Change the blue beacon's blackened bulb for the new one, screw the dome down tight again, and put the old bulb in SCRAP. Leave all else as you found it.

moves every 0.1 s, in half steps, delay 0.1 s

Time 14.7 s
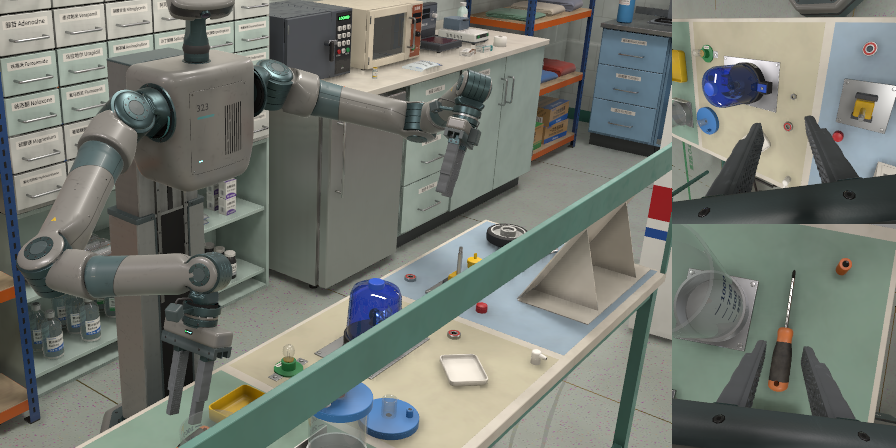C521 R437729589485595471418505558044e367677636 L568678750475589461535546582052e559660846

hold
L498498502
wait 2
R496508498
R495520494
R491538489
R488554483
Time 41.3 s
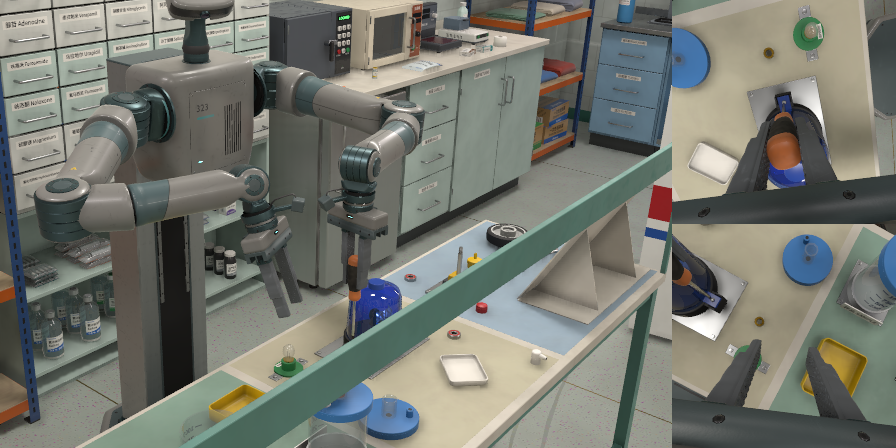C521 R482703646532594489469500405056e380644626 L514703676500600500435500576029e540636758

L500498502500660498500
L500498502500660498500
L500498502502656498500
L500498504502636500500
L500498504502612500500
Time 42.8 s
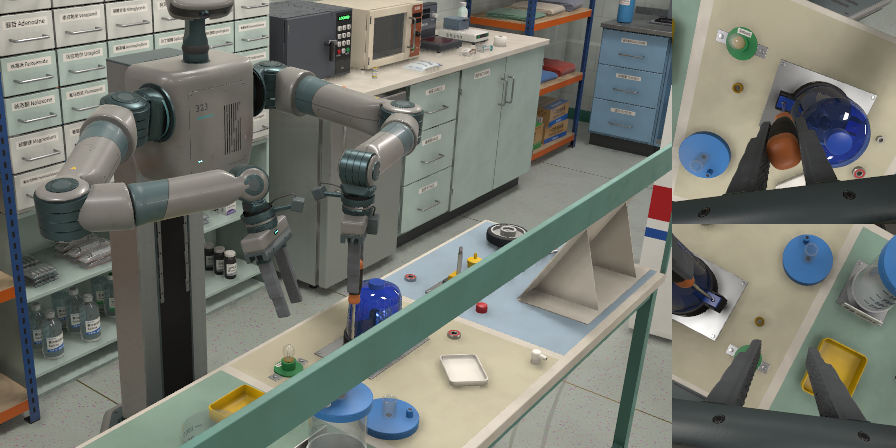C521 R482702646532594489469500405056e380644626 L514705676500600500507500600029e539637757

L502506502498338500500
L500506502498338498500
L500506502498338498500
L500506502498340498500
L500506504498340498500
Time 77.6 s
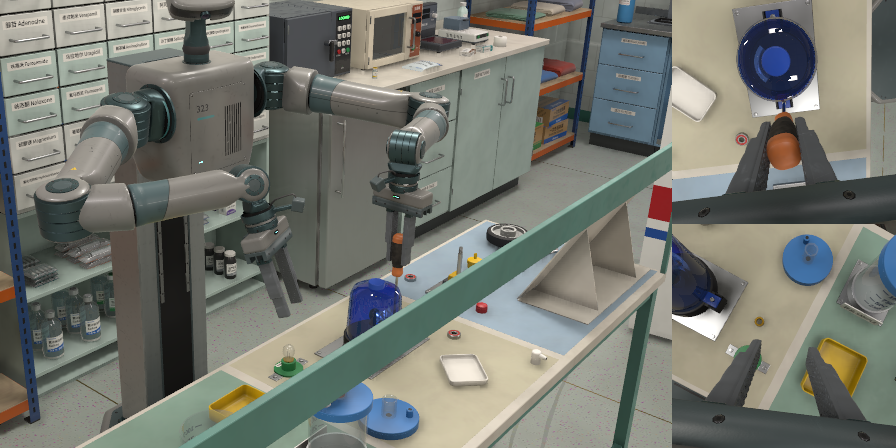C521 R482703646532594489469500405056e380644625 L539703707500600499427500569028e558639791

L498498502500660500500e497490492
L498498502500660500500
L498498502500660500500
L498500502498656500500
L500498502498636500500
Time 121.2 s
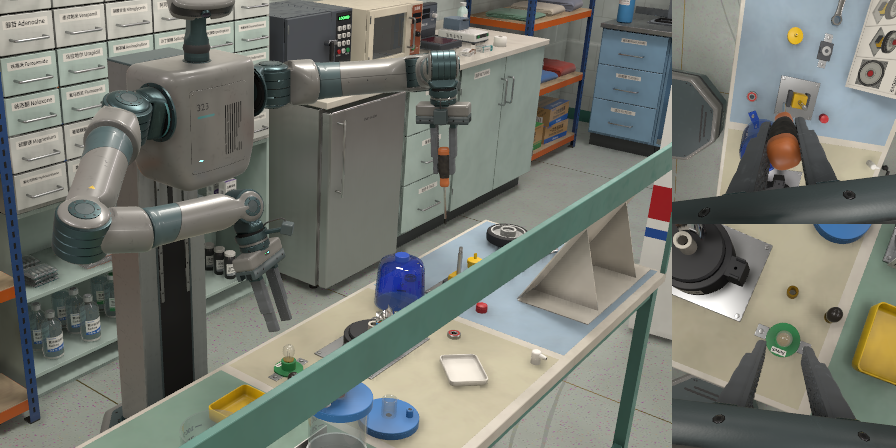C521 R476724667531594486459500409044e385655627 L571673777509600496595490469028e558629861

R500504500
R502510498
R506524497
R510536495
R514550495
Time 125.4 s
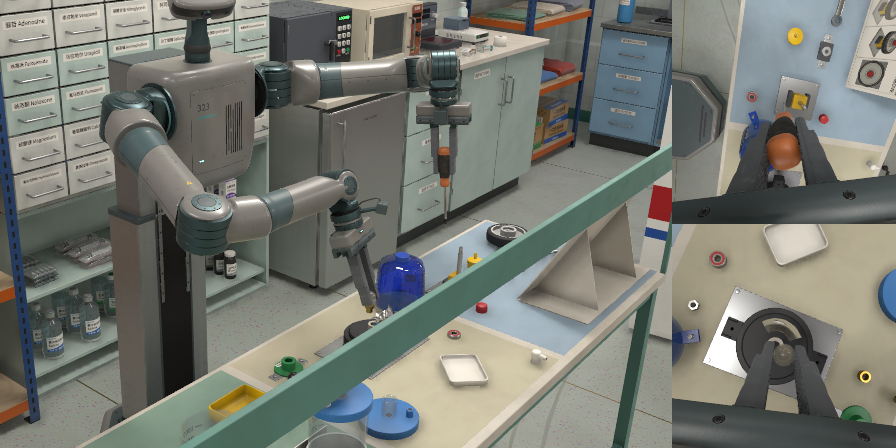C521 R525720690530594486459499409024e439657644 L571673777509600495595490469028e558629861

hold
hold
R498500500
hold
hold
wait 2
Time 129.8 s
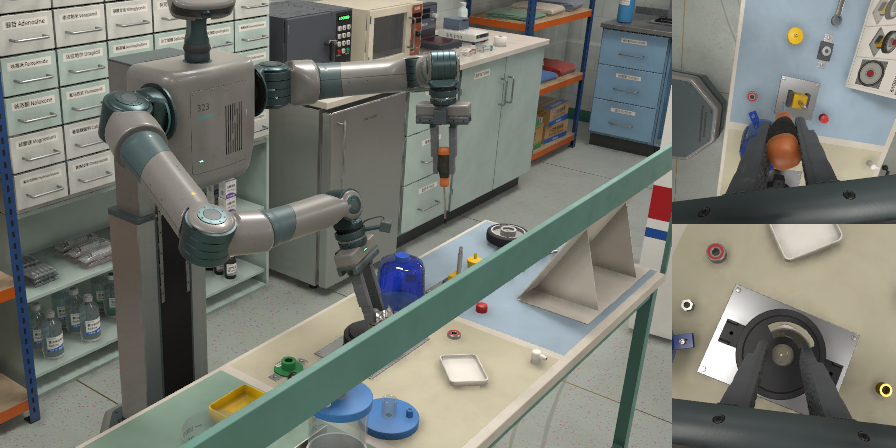C521 R528731691531594486460500409040e440664647 L571673777509600495595490469028e558629861

R488470505
R480452506e499472490
R479436516500498500500e503464490
R483422532500492500500e514456495
R495418557500484500500e531452507
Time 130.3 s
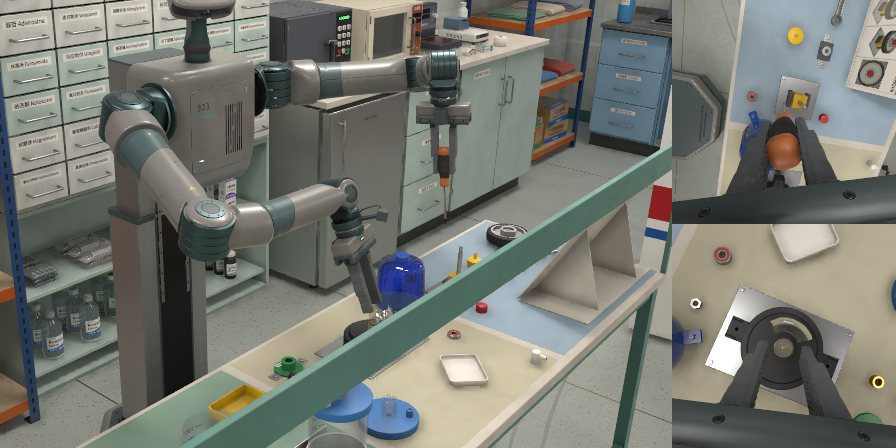C521 R525723693532594486460500408040e440660646 L571673777509600495595490469028e558629861

R510418587500472500500e548458524
R525426614500460500500e566458540
R535436637500452500500
R542452651500446500500
R547466660500442498500
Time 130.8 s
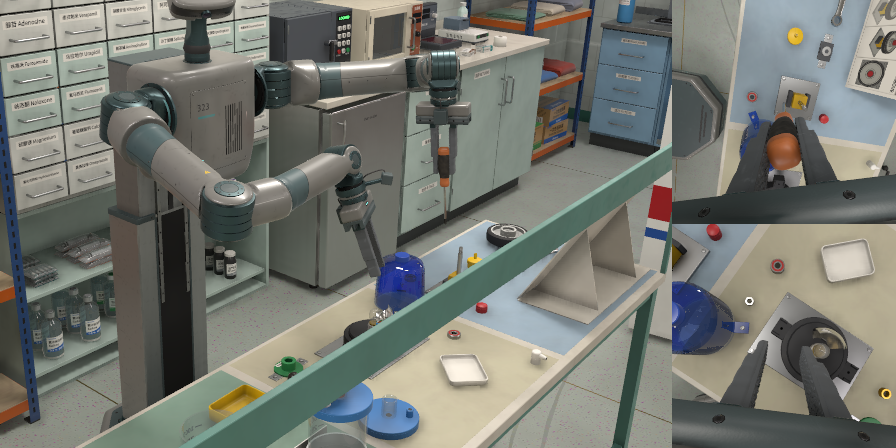C521 R529709712534594493481500402040e450652650 L571673777509600496595490470028e558629862

R547482658502442498500
R544494649502446498500
R536500625502454498500
R525502596500464498500
R514500563500476498500
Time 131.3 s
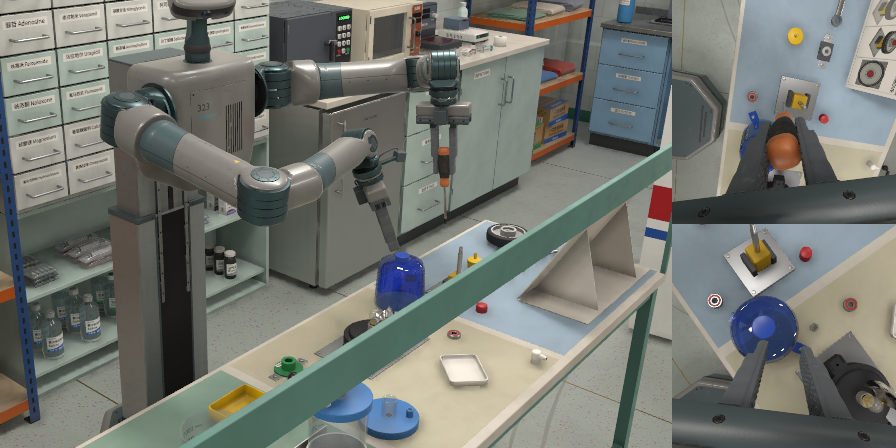C521 R539707740534594506517500401040e465650666 L571673777509600495595490469028e559629861

R507500533
R501498514
hold
hold
hold
R500504500502500500516
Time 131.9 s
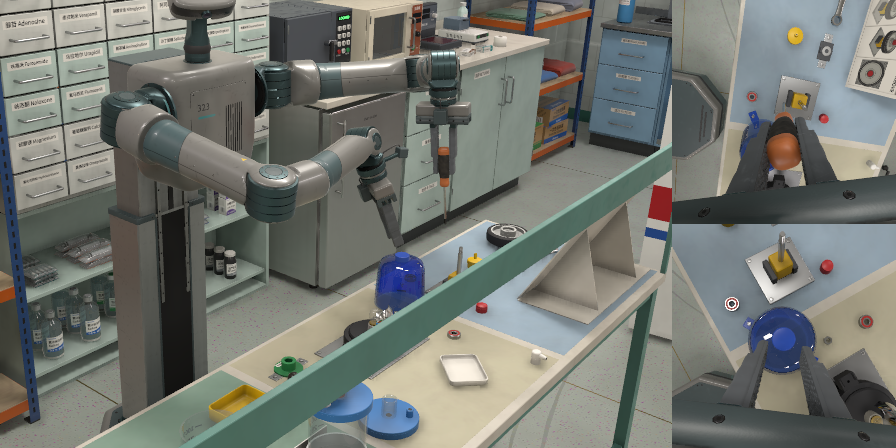C521 R541707746534594508525500403040e469650671 L571673777509600495595490469028e559629861

R502512502
R508526503
R513540505
R517550506500502500500
R517552506
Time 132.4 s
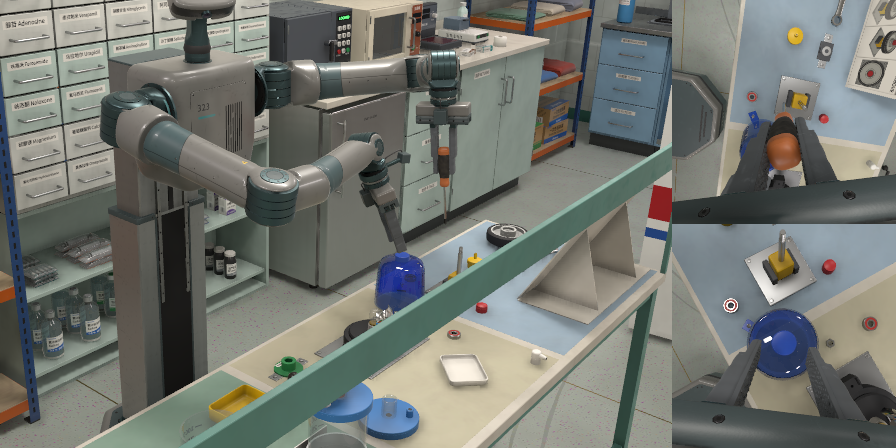C521 R542711747534594509525500403056e469652672 L571673777509600495595490470028e559629861

R514542505
R508530503
R504518502500500500500
hold
hold
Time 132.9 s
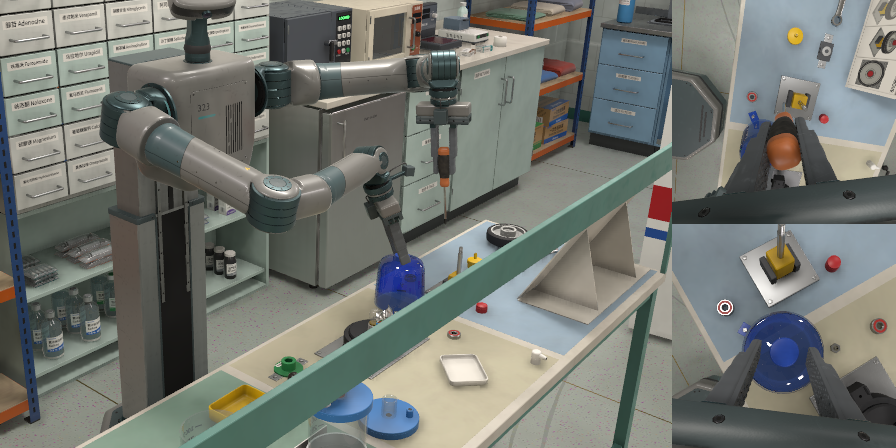C521 R545719747534594509524501403056e470657674 L571673777509600495595490470028e559629861

hold
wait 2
R498498500500500500495
hold
R498498500500500500495
hold
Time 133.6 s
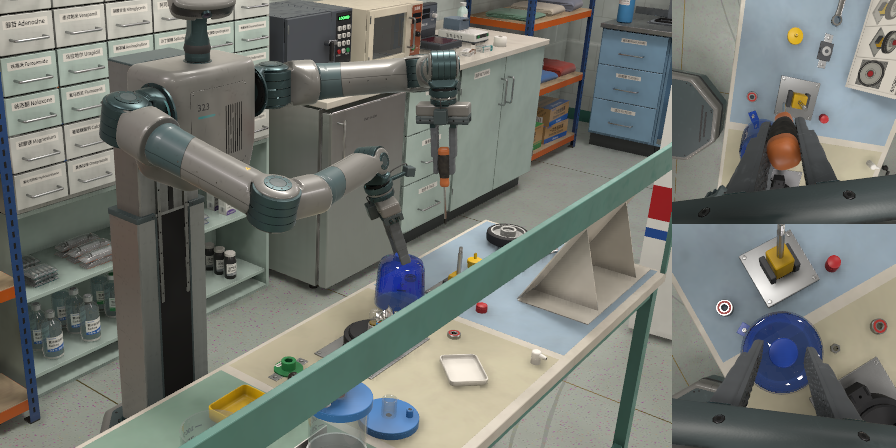C521 R545719747534594509524500403047e470657675 L571673777509600495595490470028e559629861

R496498500500500500495
hold
R496498500500500500495
hold
R498498500500500500495
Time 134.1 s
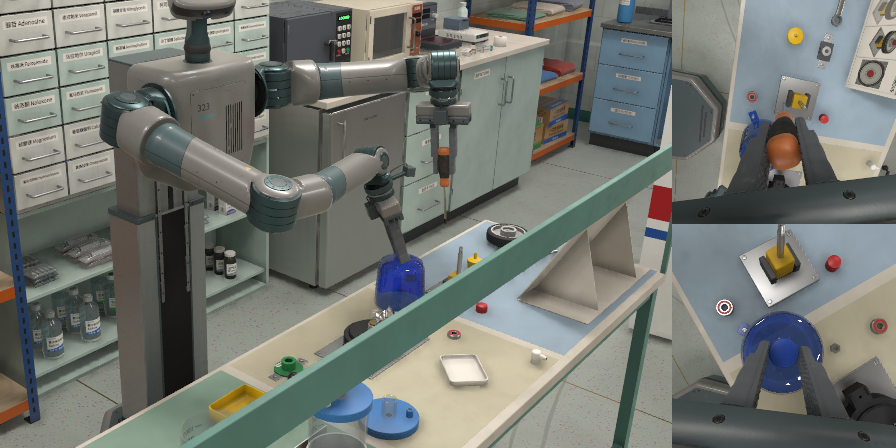C521 R545719748533594508524500403037e470657675 L571673777509600495595490469028e559629861

hold
R498498500500500500495
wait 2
R498494498
R496486498502500498504
R496474498
R496456498
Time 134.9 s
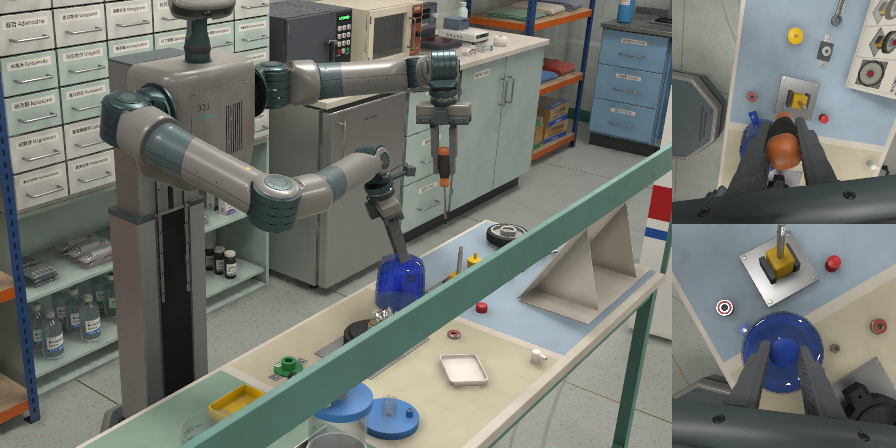C521 R545718747534594509524500403034e470657675 L571673777509600495595490469028e559629861

R496438498500500500500
R495418492500502500500
R493402485500504500500
R487392469500508500500
R483388451500512500500
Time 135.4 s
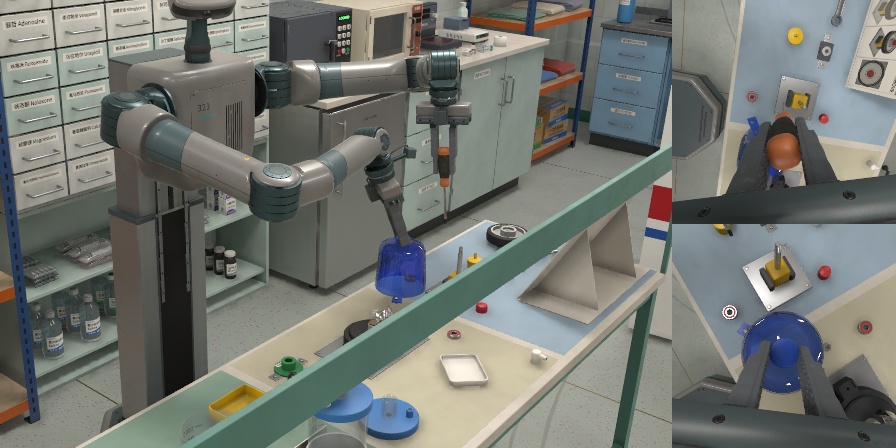C521 R545705746534594508523501403034e471650673 L571673777509600495595490469028e559629861

R476398432500518500500e478432456
R470412414500522500500
R464434397500528500500
R461456385500530500500
R460476375500534500500
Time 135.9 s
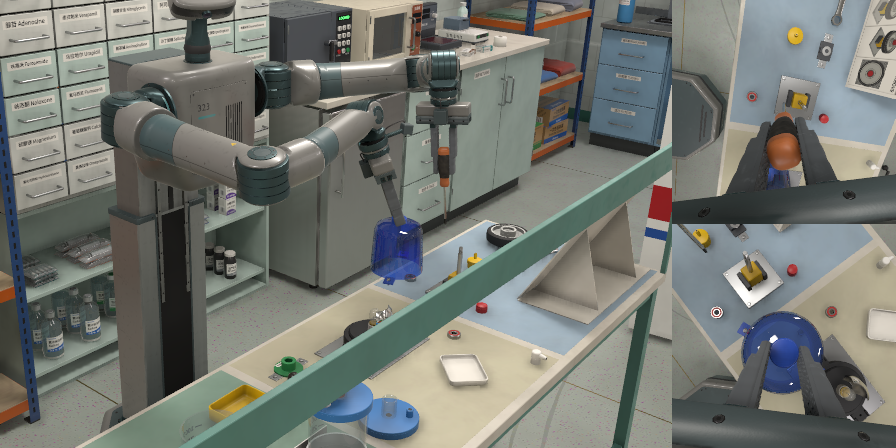C521 R540688731535594504509501400034e466638664 L571673777509600495595490469028e559629861

R458490369500534500500
R456500368498534500500
R456510368498534500500
R457520377498532500500
R462534389500530500500
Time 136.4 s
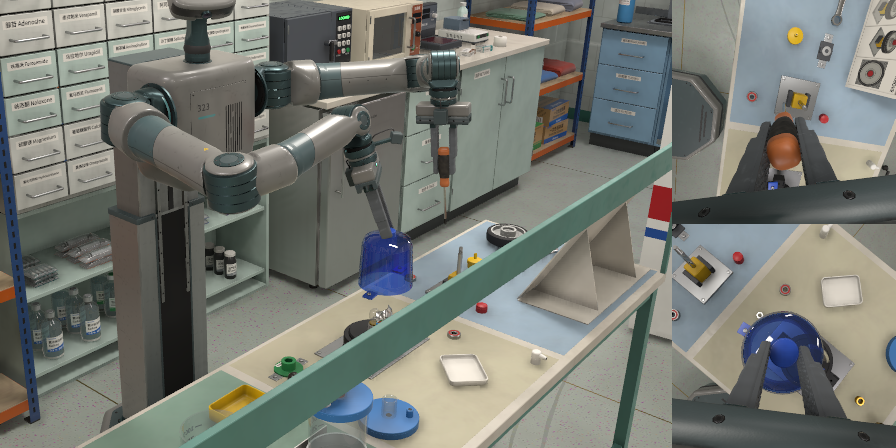C521 R532687706535594496487501401034e452637650 L571673777509600495595490470028e558629861

R468548413500524500500
R478560438500518500500
R485566465
R492566483
R493558495
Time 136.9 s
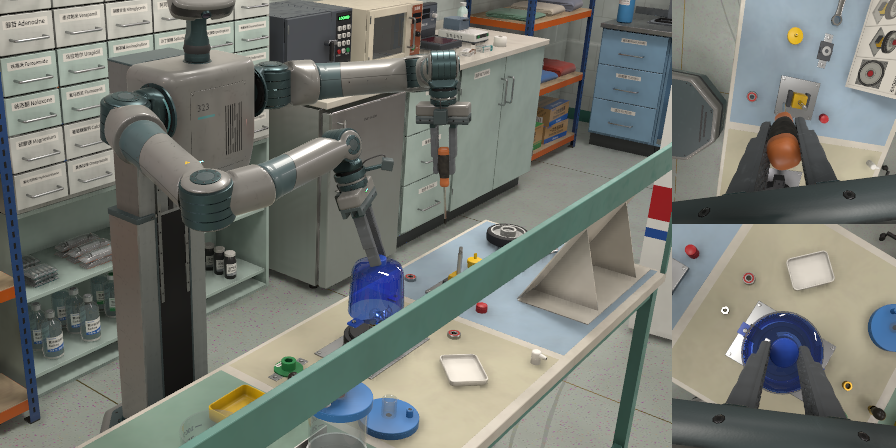C521 R527698692534594491473501404034e441644643 L571673777509600495595490469028e558629862

R496546498
R496528500
hold
hold
hold
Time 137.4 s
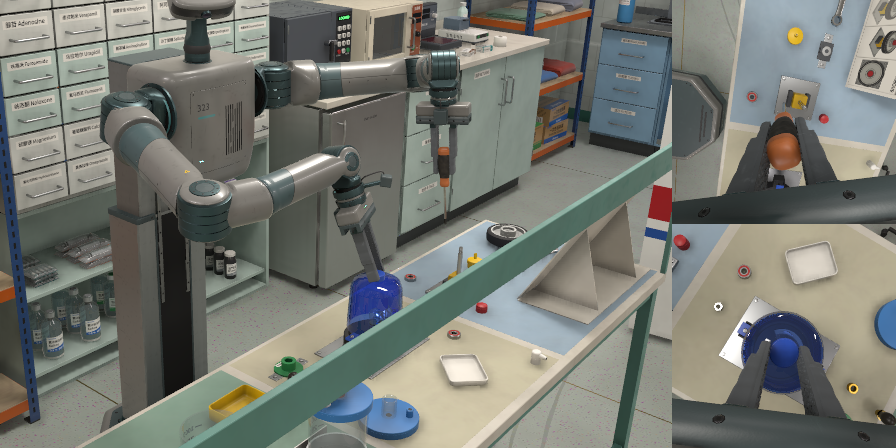C521 R527705692534594491473501404034e440649643 L571673777509600495595490470028e558629862

hold
R498502500
R498504500
R498506500500502500500
R498506500
hold
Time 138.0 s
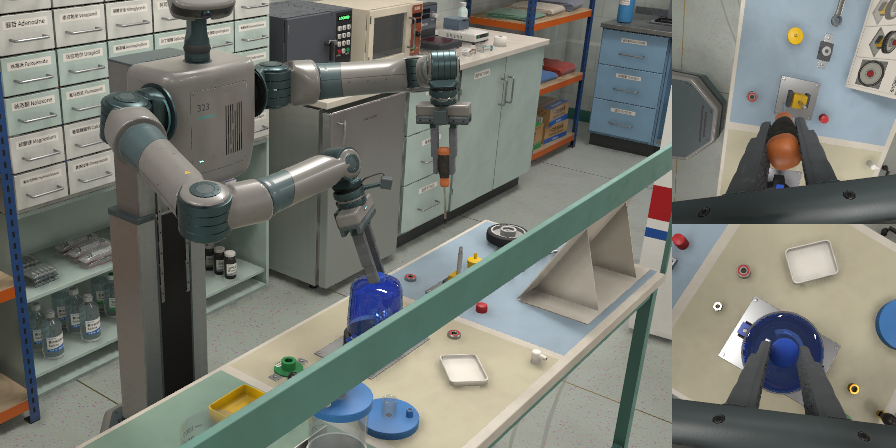C521 R527706692533594491472501404034e440650643 L571673777509600495595490469028e558629862

hold
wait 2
R498498500
R498500500
hold
R498500498
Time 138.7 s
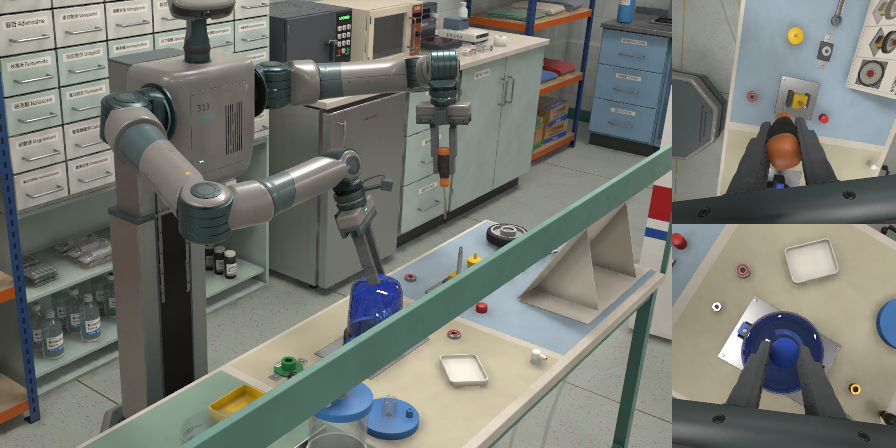C521 R527707692533594491472500404034e440650643 L571673777509600495595490469028e558629862

hold
hold
R496498500
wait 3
R496498500
R496500500
hold
hold
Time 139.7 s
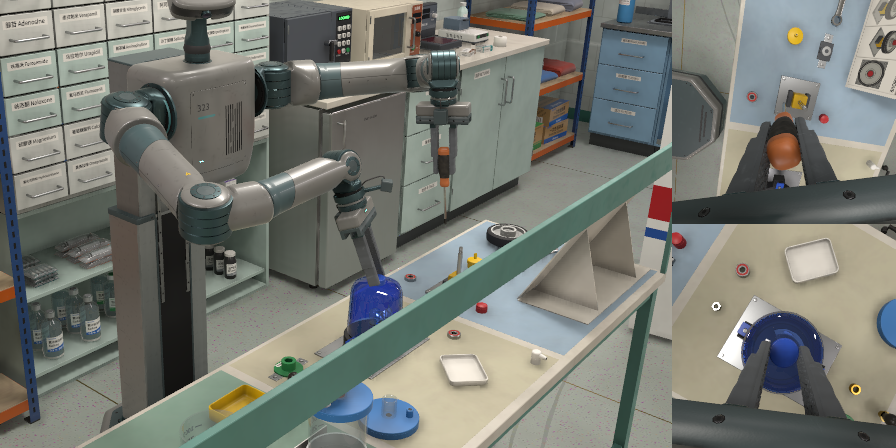C521 R527708692533594491472500404034e440651643 L571673777509600495595490469028e558629862

hold
hold
R498500498500498500500
R498502498
R498504498
R498506500
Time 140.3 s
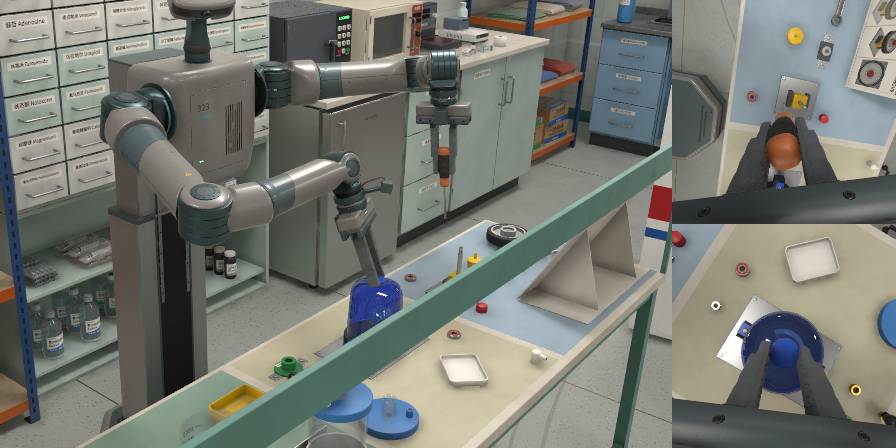C521 R527709692533594491473500404034e440651643 L571673777509600495595490469028e558629862

hold
hold
hold
hold
R494500501
R494502501500502500500
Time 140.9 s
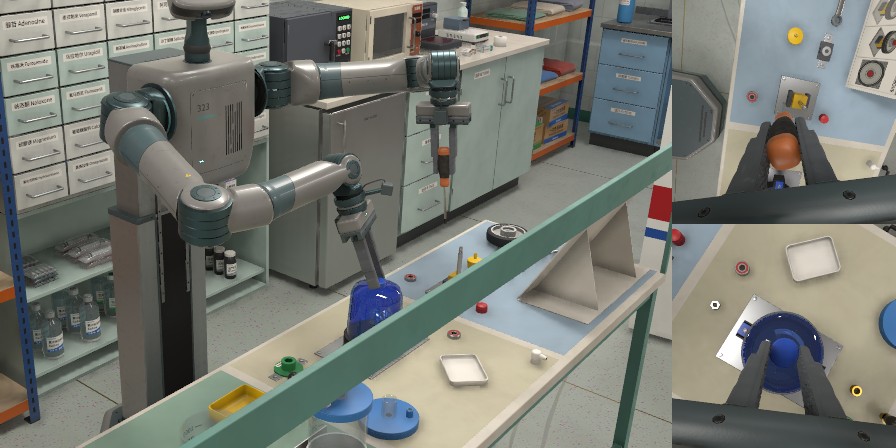C521 R527710692533594491473500404034e440652643 L571673777509600495595490469028e558629862

R494504501
R496504500
R496502500
hold
hold
R496502498500500500524
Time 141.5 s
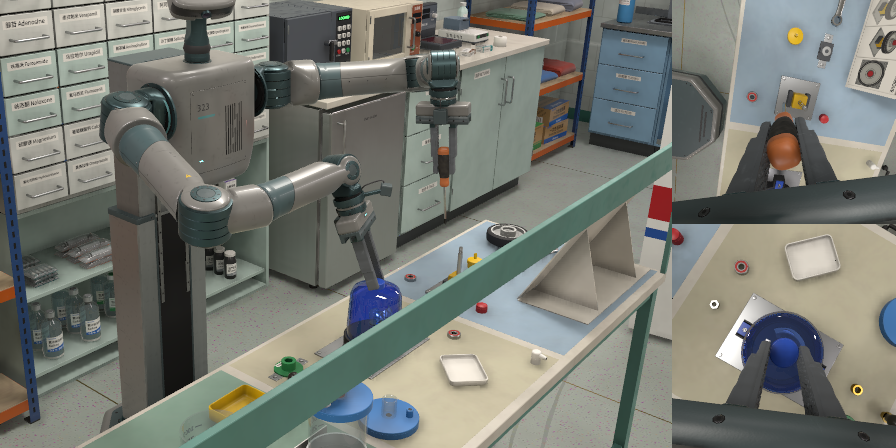C521 R527710692533594490472500404034e440652643 L571673777509600495595490470028e558629862

hold
hold
hold
R496500498 L493498493500502500500
R494496501 L490498483500504500500
R492486501 L481500464502508500500
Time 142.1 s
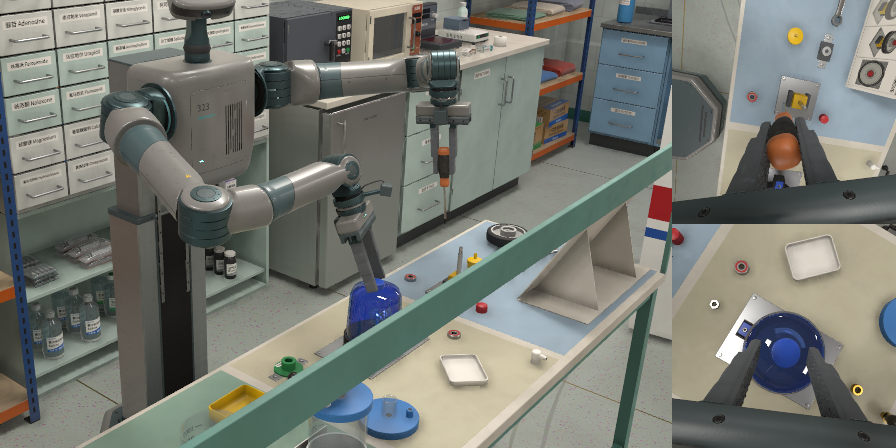C521 R527710692533594490472500404058e440652643 L571673777509600495595490469028e559629861

R488474501 L470504440502514500500
R484458499 L460508415504520502500
R476448496500502500500e493466489 L452514396504524502500
R464442483500506500500 L445520381504526504500e525494381
R451444466500510500500 L442526375502528504500e520488374
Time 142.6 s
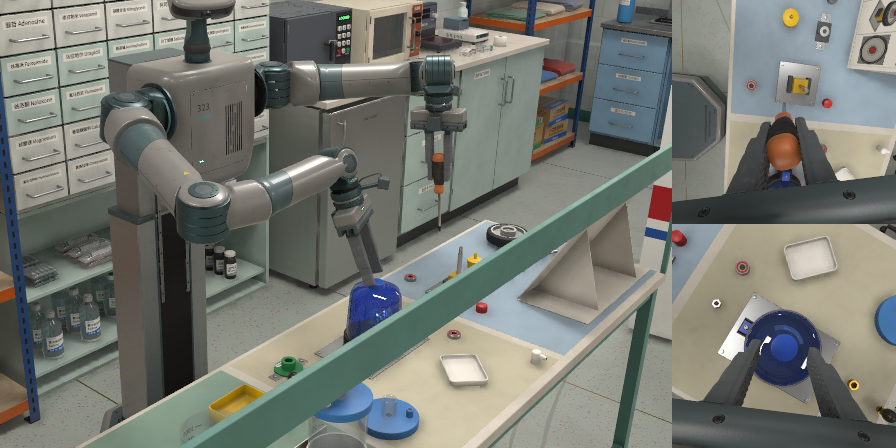C521 R525705692533594490472500404058e439649642 L566675765508600497591492460028e562629849

R434458442500516502500 L442528373502528504500e514488374
R420482419500522502500 L440530373502530504500
R409514402500526502500 L440534375502528502500
R404542392500528502500 L442534373502528502500
R402562391500530502500 L442536373502528504500
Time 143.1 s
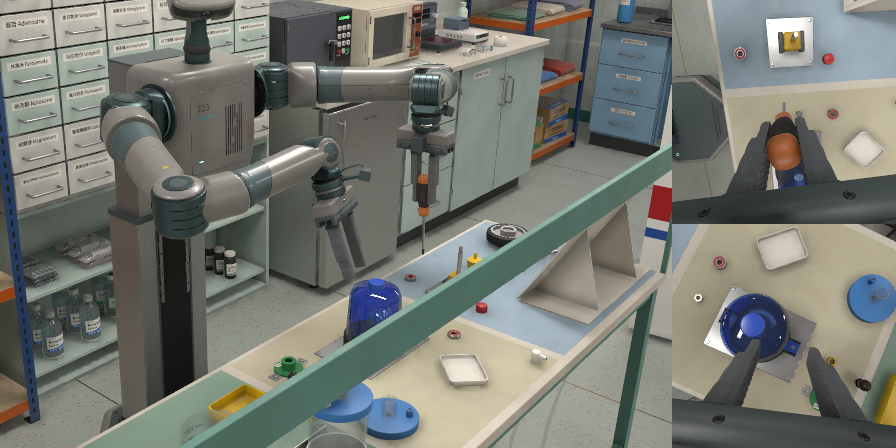C521 R513699681531594487462500408058e427645635 L555681741504600498582496443028e564628825

R402578393500530500500e376536465 L442538375502530504500
R404582394500530500500e375536471 L445538381500528504500
R404586394500528500500e375530477 L448538388500526502500
R406582400500528500500 L455540406500522502500
R415576407498526500500 L465542427500518502500
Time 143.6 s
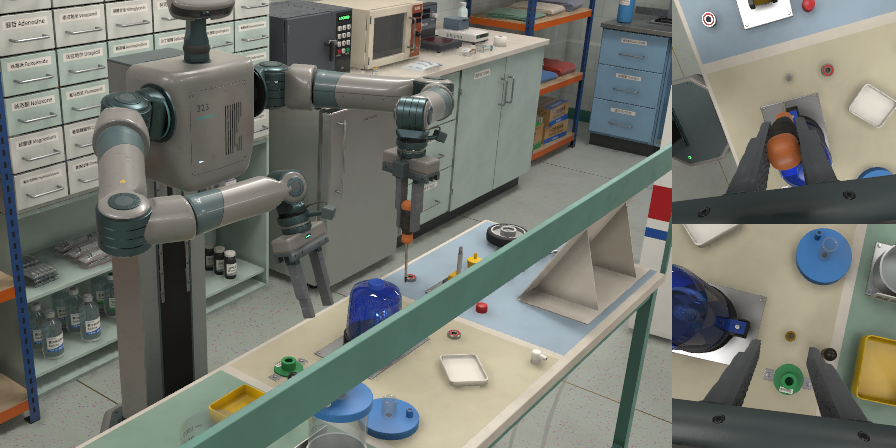C521 R494713660528594482444500417058e403652629 L544688717502600500570499429028e561631800

R429562424498520500500 L478536454
R449546444498516500500 L488530477
R467528467 L495520492
R482512484
hold
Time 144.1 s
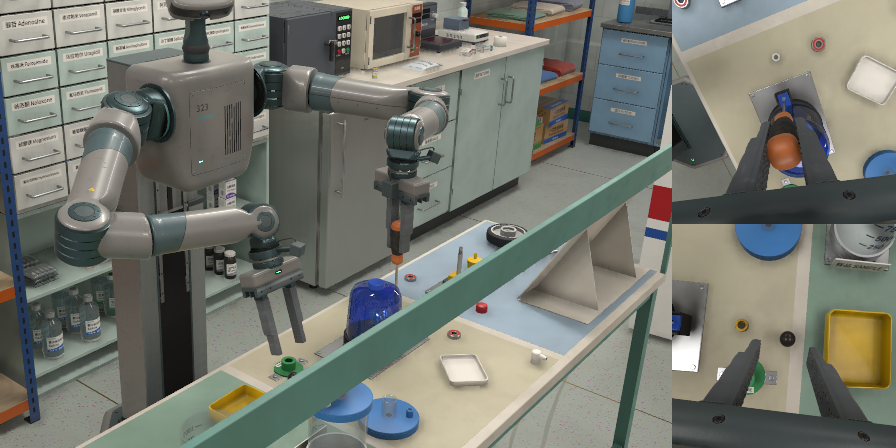C521 R481726645525594478433500425058e386656628 L539696707501600500565500424028e558635790

hold
R498498500
hold
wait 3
R503498506 L503498506
hold
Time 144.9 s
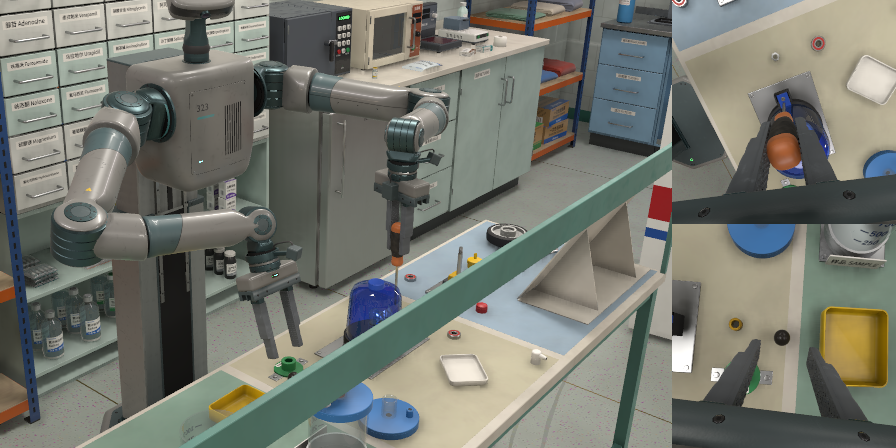C521 R480726644525594477433500426058e385656628 L539696707501600500564500424028e558636790

R503496506
hold
hold
hold
L498516504500502500500
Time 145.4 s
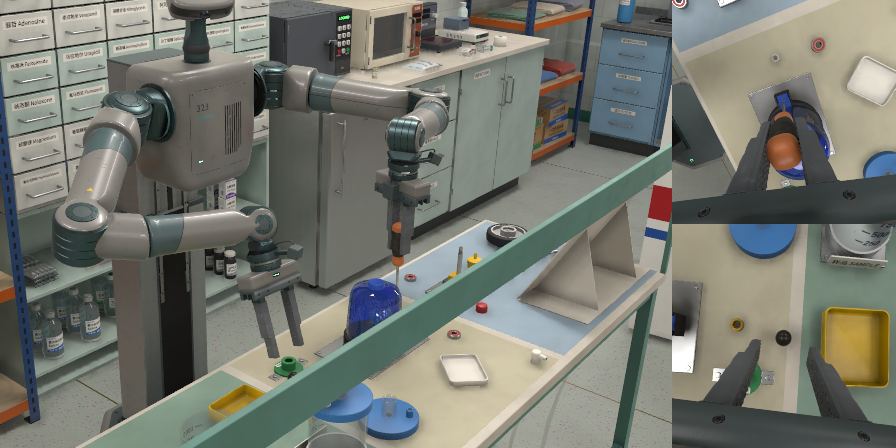C521 R480726645525594477433500426058e385656628 L539696707501600500564500424028e558636790

L498532504500502502500
L498540504
L498536502
L498528502
L498522502500504500500
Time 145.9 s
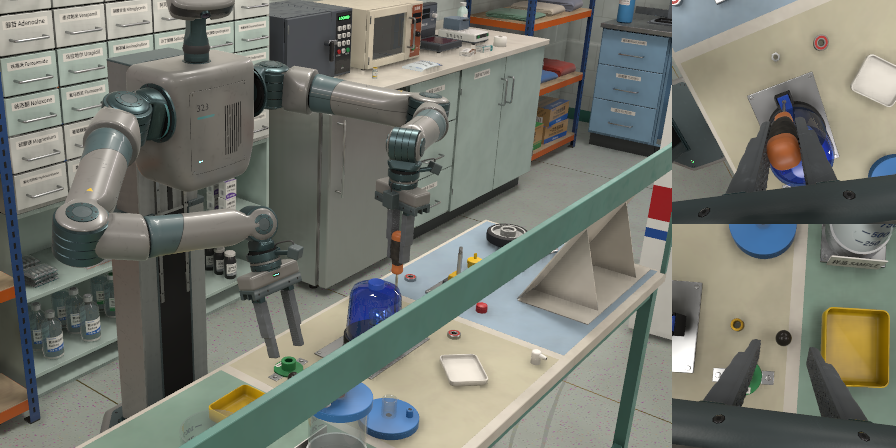C521 R480726645525594477433500426058e385656628 L539702707500600500564500423028e558639790

L498516504500526500500
L498512504500554500500
L498508504500592500500
L498508504500624500500
L499508506500644500500
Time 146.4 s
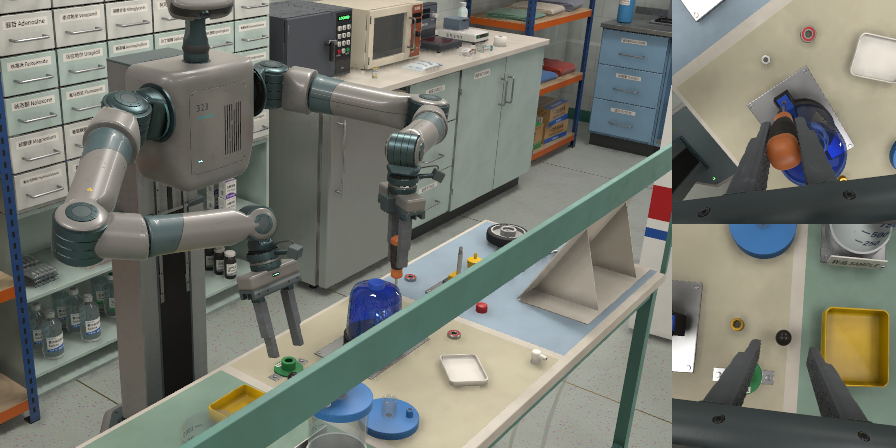C521 R480726645525594477433500426058e385656628 L539704707500600500538500407028e558640790

L501508506500654500500
L501508506500658500500
L501508506500660500500
L500508504500660500500
L500508504500660500500
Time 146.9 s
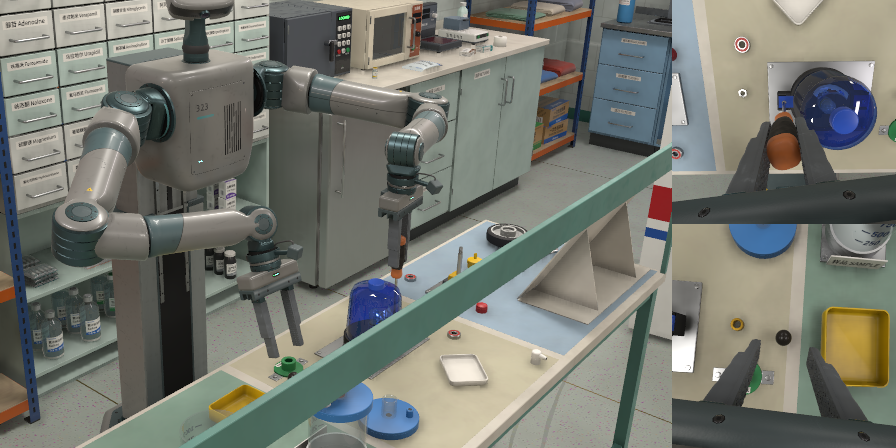C521 R480726645525594477433500426058e385656628 L539704708500600500440500420028e558639791

L500508504500660500500
L500508504500660500500
L502508504500660500500
L502508504500660500500e500494498
L502508504500660500500
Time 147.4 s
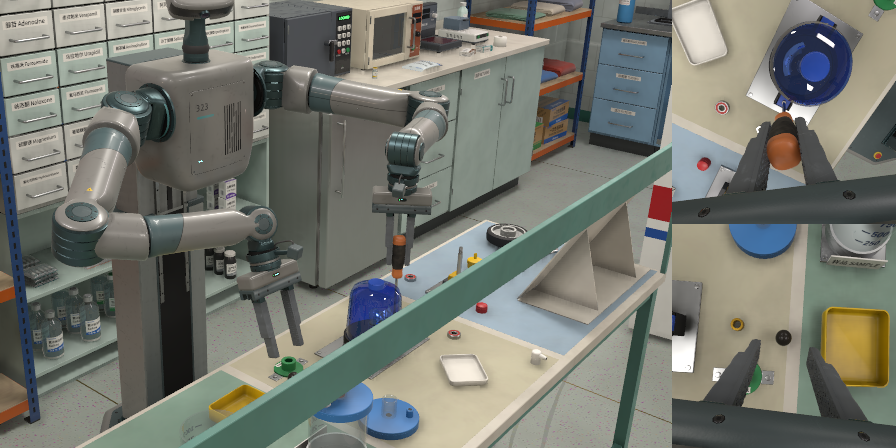C521 R480726645525594477433500426058e385656628 L539704708500600500401500513028e558638791

L500506502500660500500
L500506502500660500500
L500506502500660500500
L500506502500660500500
L500506502500660500500
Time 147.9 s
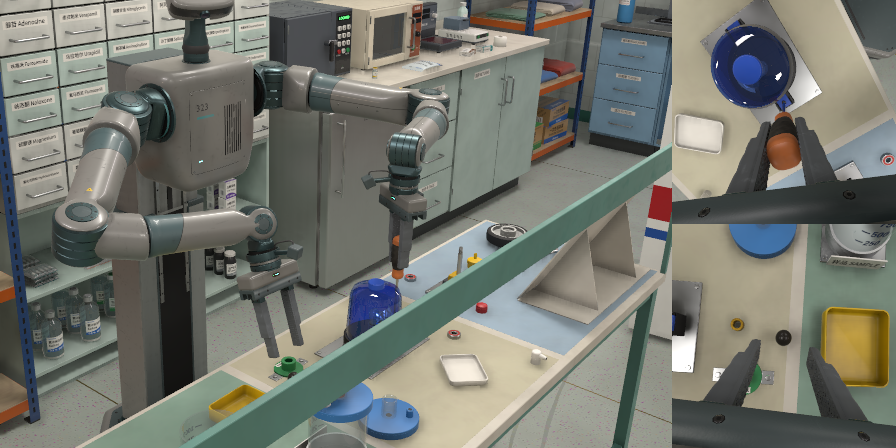C521 R480726645525594477433500426058e385656628 L540705707500600500464500593028e558637791

L498506502500660500500
L498506502500660498500
L498506502500652498500
L498506502500612500500
L500506502500566500500
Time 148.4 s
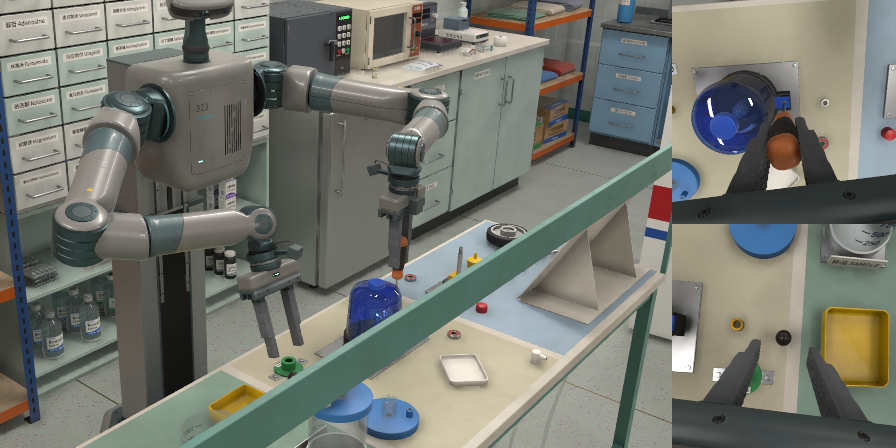C521 R480726645525594477433500426058e385656628 L539705707500600500563500578028e558636791

hold
hold
hold
hold
L500494502
L500484502500492500500
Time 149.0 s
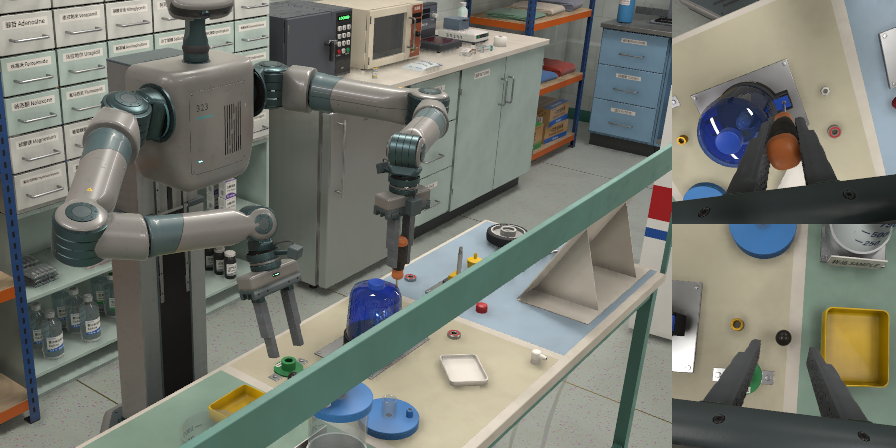C521 R480726645525594477433500426058e385656628 L540705707500600500577500564028e558636791

L500482504500454500500
L500482504500406500500e500488498
L499488506500370500500
L498494504500352500500
L498498504500346500500
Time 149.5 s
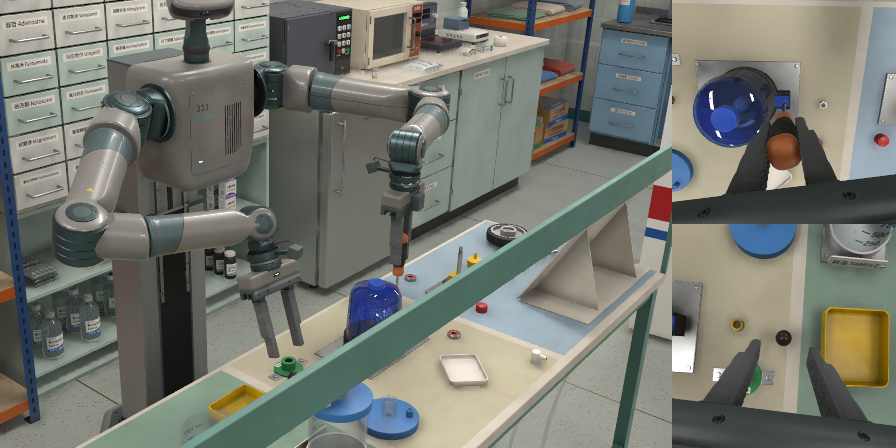C521 R480726645525594477433500426058e385656628 L540702707500600500539500592028e558635791

L498498504500342500500
L498498504500342500500
L498498504500342500500
L498498504500342500500
L498498504500342500500
